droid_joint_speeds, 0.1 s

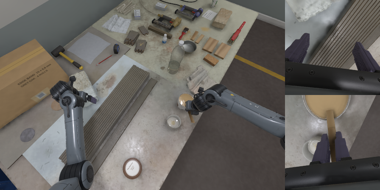R joints 62 43 -93 81 -55 -24 -51, 518 -288 147, 19 -3 -98, -13 -99 0, 17. L joints 19 -4 14 85 32 -94 131, 548 326 207, 19 -13 -97, -8 -99 12, 94. Torso joints 639. Base. Head 0 64. Camera 222 0 951, 44 0 -90, 0 -100 0

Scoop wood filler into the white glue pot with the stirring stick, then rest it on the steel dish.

[-0.04, -0.22, -0.03, -0.48, 0.13, 0.15, -0.22, 1.00, -0.01, 0.00, 0.00, 0.01, 0.00, 0.00, 0.00, 0.00, 0.000, 0.000, 0.000, 0.00, 0.00, 0.00]
